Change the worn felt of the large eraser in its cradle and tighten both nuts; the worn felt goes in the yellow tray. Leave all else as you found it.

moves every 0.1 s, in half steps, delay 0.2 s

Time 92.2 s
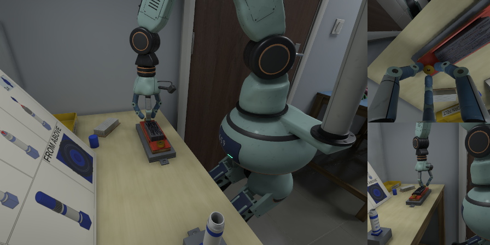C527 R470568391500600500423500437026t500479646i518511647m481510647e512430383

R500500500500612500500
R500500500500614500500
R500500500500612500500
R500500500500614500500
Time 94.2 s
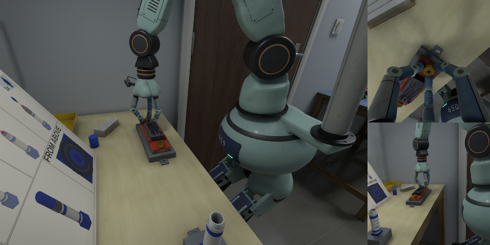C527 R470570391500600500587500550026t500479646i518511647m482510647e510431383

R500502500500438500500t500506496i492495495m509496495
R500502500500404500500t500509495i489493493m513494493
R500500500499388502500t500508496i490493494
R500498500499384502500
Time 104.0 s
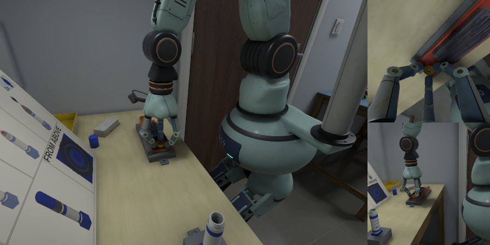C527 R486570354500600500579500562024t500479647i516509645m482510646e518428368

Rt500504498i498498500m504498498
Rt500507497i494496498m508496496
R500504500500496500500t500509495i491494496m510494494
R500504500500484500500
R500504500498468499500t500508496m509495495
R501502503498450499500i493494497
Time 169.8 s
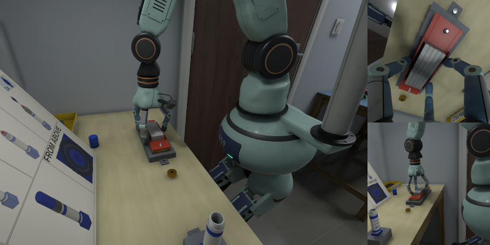C527 R475571372500600500408500460073t500451647i536522646m464522646e512430375

Rt500500499m495502500
Rt500502500i502501500
R500494500
R500484500t500501500
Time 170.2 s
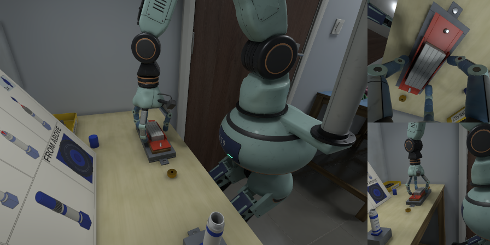C527 R475571372500600500408500460087t500447647i544525646m456526646e512430375

R500476500
R500474500
R500480500
hold
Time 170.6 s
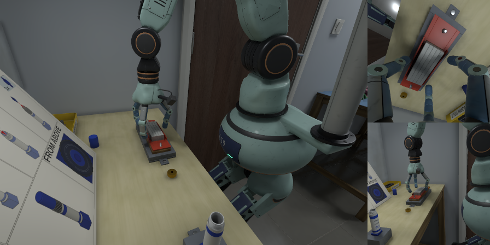C527 R475567372500600500408500460086t500449647i544526647m456525646e515428376

hold
hold
R500486500500498500500t500512500i490494500m511494500
R502472496500492500500
R512472479500464500500t500512500i490494500m510494500
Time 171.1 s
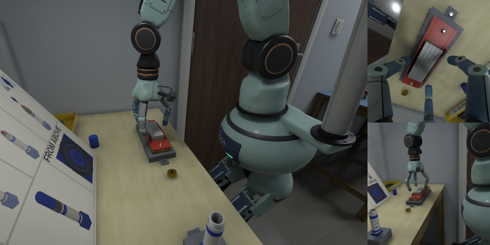C527 R475566372500600500408500460086t500449646i544526647m456525646e517427376

R522482461500430500500t500512500i489494500m510494500
R526490450500412500500t500512500i489494500m510494500
R528498447498406499500t500512500i489494500m510494500
R530500448498404499500t500502499i498499499m502499499
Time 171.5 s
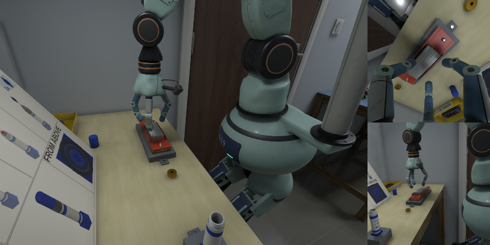C527 R477560367500600500423500436057t500464647i532519647m468518646e523424375

R530500448500404500500t500505499i493496498m507496498
R528500447500404500500t500501500i499499500m501500500
R528500447498404499500t500505499i495497499m505497499
R531500446498404499500t500506498i492496497m507496498
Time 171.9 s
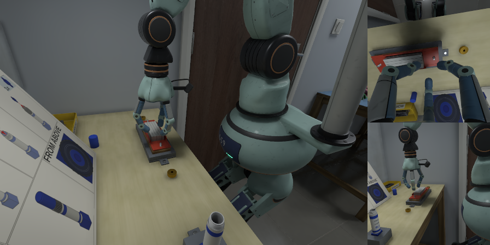C527 R484560356500600501485501401038t500473646i524514646m476514646e526423372

R531500446498404499500t500500501i499500500m500500501
R531502446498402499500t500502500i498498500m502499500
R530508448498404499500t500499501i502501502m499501501
R524530456498418499500t500499501i502501502m499501501
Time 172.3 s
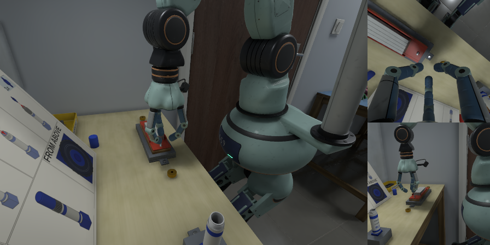C527 R490560344500600500554501416026t500479645i517510644m482511645e527423369

R521550463500432500500t500498501
R512550479500462500500
R503538493498486499500
R501520498
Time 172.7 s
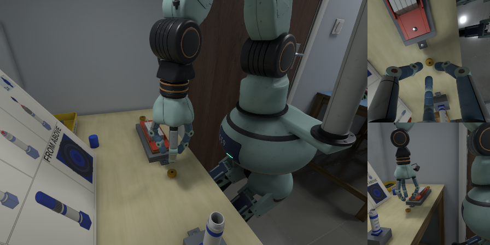C527 R496566334500600501594500465030t500477647i520511647m480512646e524427362

hold
hold
hold
hold
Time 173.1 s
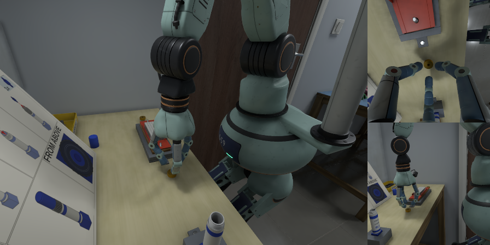C527 R496571333500600500596500471031t500477647i520512647m480512646e520429358

R500516500
R500530500
R500534500
R500528500
R500516500
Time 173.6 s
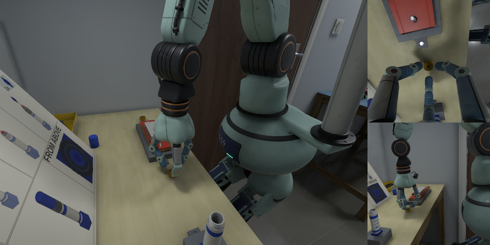C527 R496575333500600500596500471031t500477647i520512647m480512646e518431357

hold
hold
hold
Rt500505500i495497500m504497500
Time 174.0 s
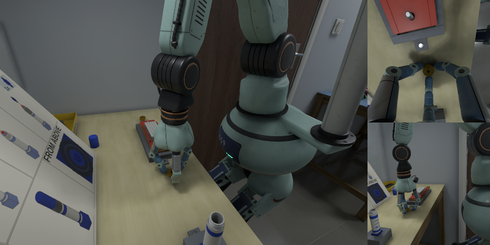C527 R496579333500600500596500471031t500477647i520512647m480512646e515434354

hold
Rt500505500m504497500
Rt500502499i496498498m503499499
Rt500505497i493496496m506497497
Rt500508496i489494494m510494495
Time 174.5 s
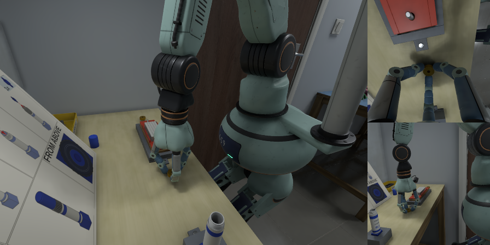C527 R496579333500600500596500471022t500481647i516509647m483510647e515434354

R500494500m510494495
R500480500t500508497
R498460504500498500500
R495436511500492500500
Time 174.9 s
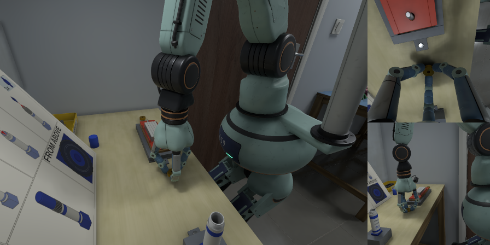C527 R496578333500600500596500471020t500482646i515509646m484509646e515434355

R486428531500478500500
R475440557500462500500
R468464571500452500500
R465484574500448500500
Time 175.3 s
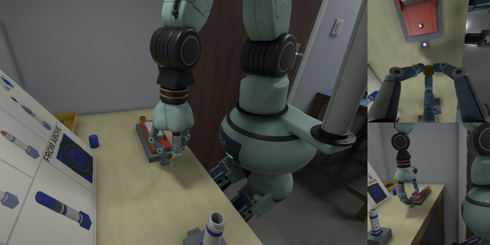C527 R495566336500600500598500478019t500482646i515509646m484509646e524426363

R470496563502454501500
R479500541502470501500
R490500522502484501500
R496500509
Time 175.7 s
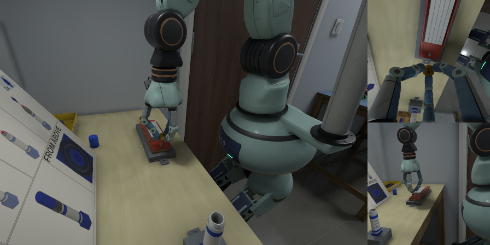C527 R489561350500600499600500510019t500482646i515509646m484509646e527423371

hold
hold
hold
hold
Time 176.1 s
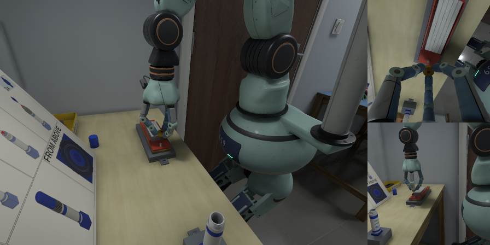C527 R487561354500600500598500520019t500482646i515509646m484509646e526423372

hold
hold
R497518503500498500500
R496534505
R497532503
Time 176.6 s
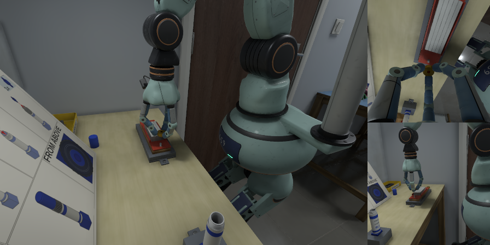C527 R486561354500600500598500521019t500482646i515509646m484509646e526423372

R499524502
R500520500
R500516500500506500500
R500510500500536500500
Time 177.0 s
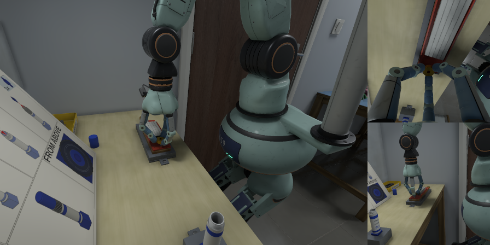C527 R486568355500600500598500521019t500482646i515509646m484509646e520427370

R500504500500572500500
R500500500500596500500
R500502500500610500500
R500502500500616500500i491494496m510493495
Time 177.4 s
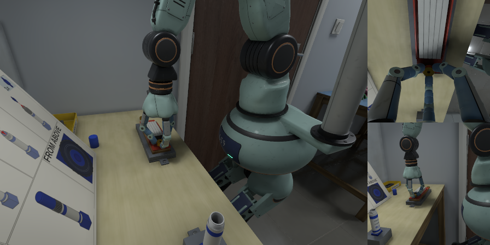C527 R486570354500600500600500494019t500483646i515509646m485509646e518428369

R500500500500616500500
R500500500501612498500
R500502500501614498500
R499502502500614500500i489496495m509493495
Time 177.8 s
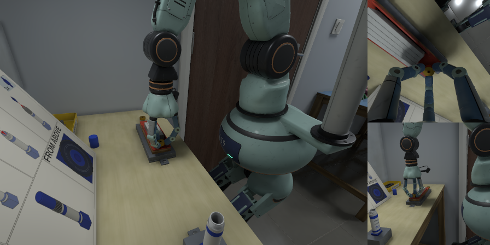C527 R486570354499600500553500415019t500482646i516508646m485510646e518428369

R502502501500616500500
R500502500500614500500
R500502500501614498500
R500500500501614498500
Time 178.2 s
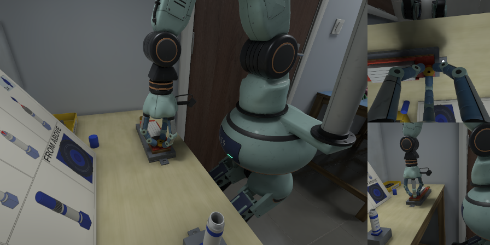C527 R486570354500600500470500405019t500483646i516509646m485510646e518428369

R499500502500616500500
R500502500500616500500
R500502500500616500500
R499500502500614500500
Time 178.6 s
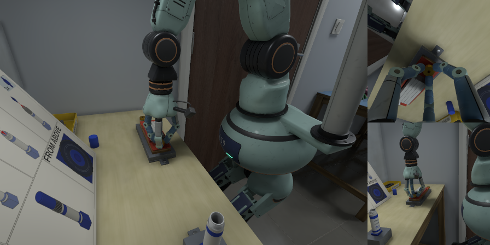C527 R486570354500600500408500460019t500483646i516509646m485509646e518428369

R500502500500612500500m507491495
R500502500500616500500
R500502500500614500500
R500502500500616500500
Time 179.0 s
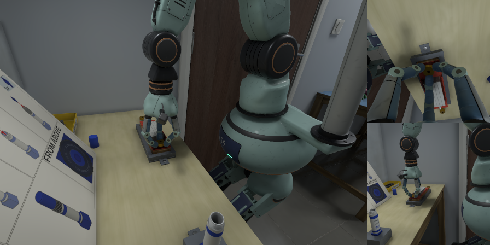C527 R486570354500600500410500543019t500482646i516508646m485509645e518428369

R500500500500614500500
R500500500500614500500
R502502501500616500500
R502500501500614500500
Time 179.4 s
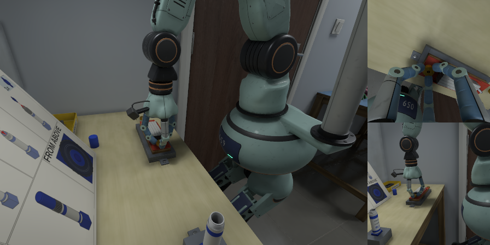C527 R486570354500600500475500597019t500482646i515508646m484508646e518428369

R500500500500612500500
R500502500501602498500
R500502500501584498500i490498496
R500502500500550500500
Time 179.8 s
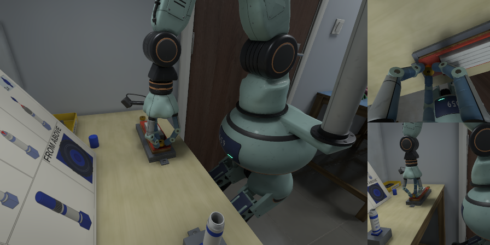C527 R486570354500600500556500583019t500482646i516507646m485509646e518428369

hold
hold
hold
Rt500504498i495499498m504496498
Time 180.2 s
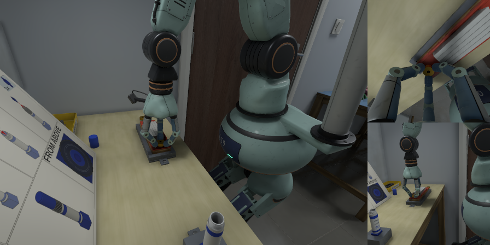C527 R486570354500600500578500563019t500482646i515508646m484508646e518428369

R500500500498494499500t500499500i500499500m501500500
R500498500498478499500t500498500i502501500m498501500
R500494500500458500500
R500492500500426500500
R500490500498400499500
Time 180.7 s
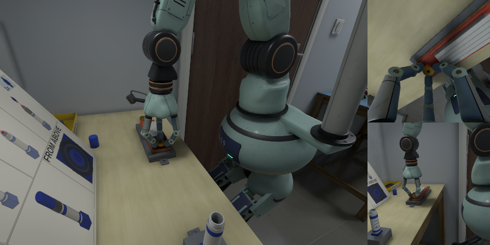C527 R486569354500600500570500571023t500480647i515510646m483509646e518428369

R500494500498388499500m501500500
R500498500500384500500t500499500i501501500m501500500
R498500499500382500500m500501500
R498500499498386499500i502501500
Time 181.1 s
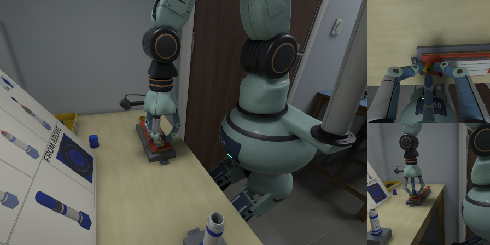C527 R486568354500600500503500600024t500480646i517509646m483510646e520427369

R500500500498386499500m499501500
R500500500499384502500m499501501
R500500500499386502500
R500500500500386500500
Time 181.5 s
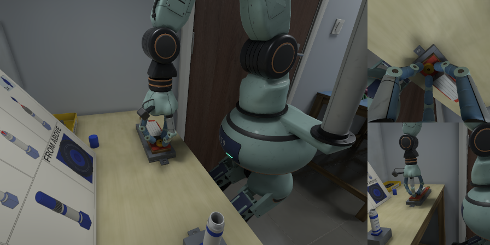C527 R486568354500600500425500567026t500479646i519510646m482510646e520427369

R500500500500386500500
R500500500500386500500
R500500500500384500500
R500500500500386500500
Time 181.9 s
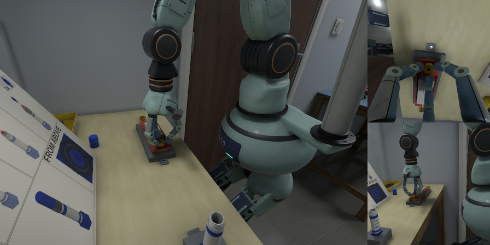C527 R486568354500600500401500487027t500479646i519510646m481511647e520427369

R500500500500384500500
R500500500500386500500
R500500500500386500500
R500500500500386500500
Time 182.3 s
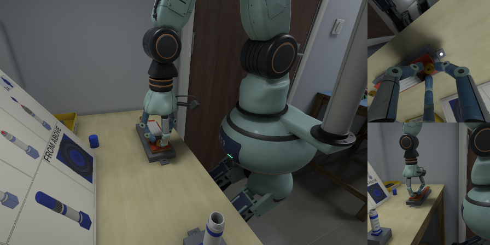C527 R486568354500600500438500422027t500479646i519510646m481511647e520427369

R500500500500384500500
R500500500500384500500
R500500500500386500500
R500500500500384500500
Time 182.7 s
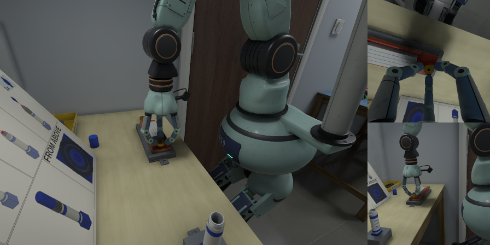C527 R486568354500600500529500404027t500479646i519510646m481511647e520427369

R500500500500386500500
R500500500500386500500
R500506500500384500500
R500510500500394500500
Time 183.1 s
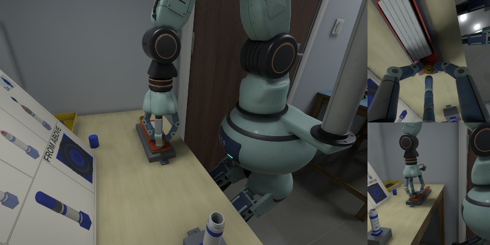C527 R486568354500600500587500451027t500479646i519510646m481511647e520427369

R500508500500432500500
hold
hold
hold
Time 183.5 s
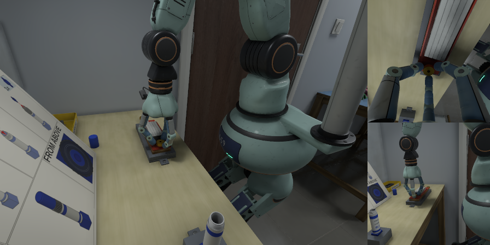C527 R486569354500600501598500520027t500479646i519510646m481511647e519428369

Rt500504500i496498500m504497500
R500500500498506499500
R500500500498516499500t500504500m505497500
R499500502500528500500t500501500i499500500m502499499
R500500500502562501500t500504498i495498498m505496497
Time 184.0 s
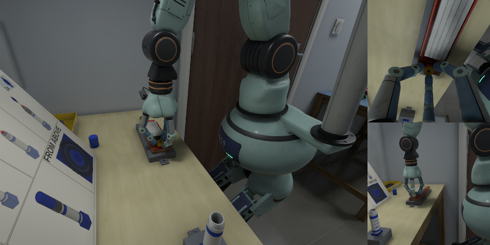C527 R486569354500600500598500521023t500481646i517509646m483510647e518428369

R500500500502596501500t500507497i491496496m509493495
R500500500500610500500i492496496
R500500500500612500500t500507497i491496496m509493495
R499500502500612500500t500508496i490495495m510492494
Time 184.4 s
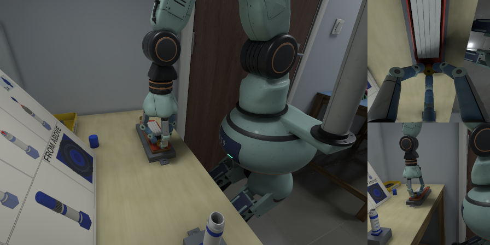C527 R486569354500600500597500475020t500482647i516509646m485510647e519428369

R500500500500614500500
R500500500501616498500
R499500502501612498500
R499500502500612500500
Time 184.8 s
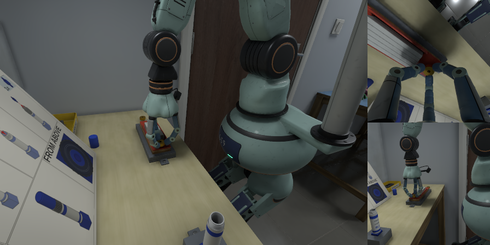C527 R486569354500600500545500411019t500482646i516508646m485510646e519428369

R500500500500614500500
R500500500500612500500
R500500500500612500500
R500498500501612498500
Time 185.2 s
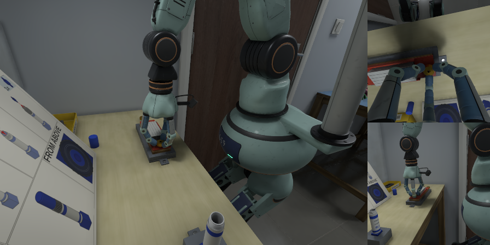C527 R486570354500600500462500407019t500482646i516508646m485510646e518428369

R499500502501614498500
R499500502502612501500i489496495m509491495
R500500500502612501500
R500500500500614500500
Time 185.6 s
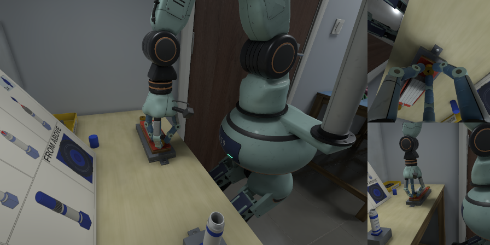C527 R486569354500600500410500457019t500482646i516508646m485510646e518428369

R500500500500614500500
R500500500500614500500
R500500500500612500500
R502500501500612500500
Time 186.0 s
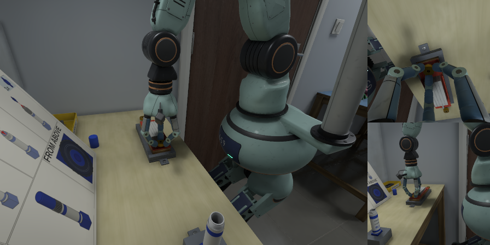C527 R486570354500600500408500540019t500482646i516508646m485509646e518428369

R500498500500612500500
R500500500500612500500
R500500500500604500500
R500500500500568500500
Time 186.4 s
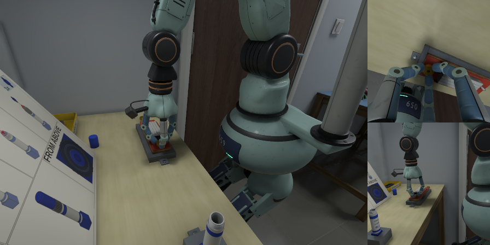C527 R486570354500600500470500595019t500482646i515508646m485509646e518428369

hold
hold
hold
R500498500500498500500t500504499i495498498m505496498
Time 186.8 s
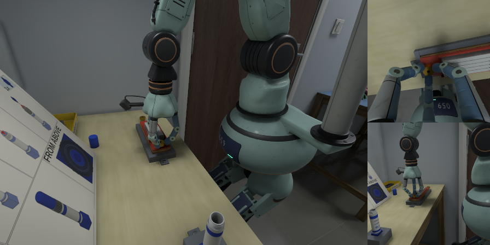C527 R486570354500600500531500595019t500482646i515508646m485509647e518428369

R500498500500494500500t500501500i500499500m501500500
R500496500500478500500t500498500i502501500m498501500
R500494500500458500500
R500492500500428500500
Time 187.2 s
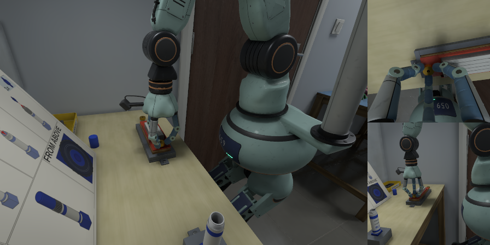C527 R486569354500600500526500596021t500481647i516509646m484509647e518428369

R500492500500402500500
R500496500500390500500i501501500m499501500
R500500500500390500500t500499500
R500500500500388500500
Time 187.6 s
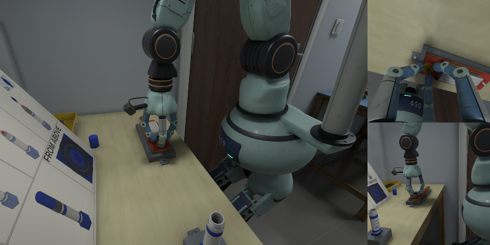C527 R486568354500600500468500595024t500480646i517509646m483510647e520427369

R500500500498388499500i501501501
R500500500498388499500
R500500500500388500500
R500500500500388500500
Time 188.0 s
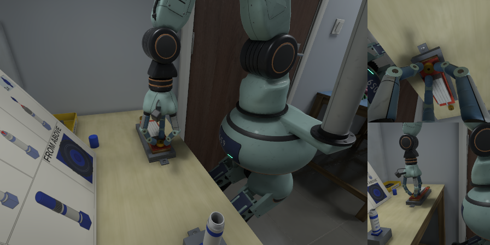C527 R486568354500600500413500549026t500479646i518510646m482510647e520427369

R500500500500388500500
R500500500500390500500
R500500500498388499500
R500500500498390499500
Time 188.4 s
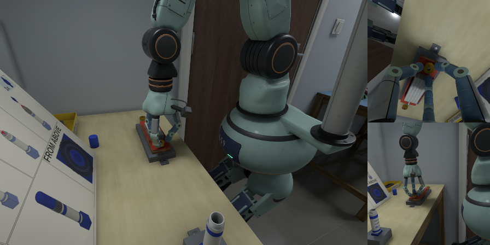C527 R486568354500600500410500457027t500479646i519511647m482511647e520427369

R500500500500388500500
R500500500499388502500
R500500500499390502500
R500500500500388500500
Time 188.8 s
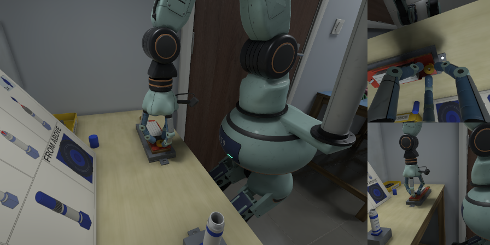C527 R486568354500600500472500404027t500479646i519511647m482511647e520427369

R500500500500388500500
R500500500500388500500
R500500500500390500500
R500500500500388500500
